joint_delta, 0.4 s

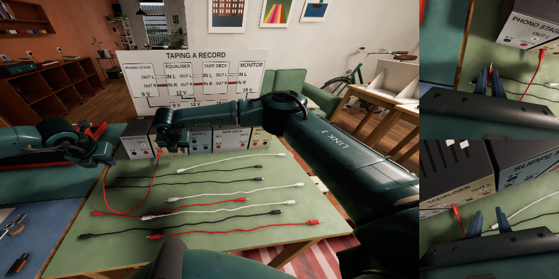R joints 94 6 -102 78 -109 76 -92, 564 12 87, 41 -7 -91, -22 -98 -2, 30. L joints 110 53 -121 104 -101 55 -131, 539 262 96, 41 -4 -91, -10 -99 0, 11. Torso joints 339. Base. Camera 114 -19 479, 77 -17 -62, -22 -98 0

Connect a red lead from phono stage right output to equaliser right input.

R513654480640477515591505 L496450493487497490541489 B500500500
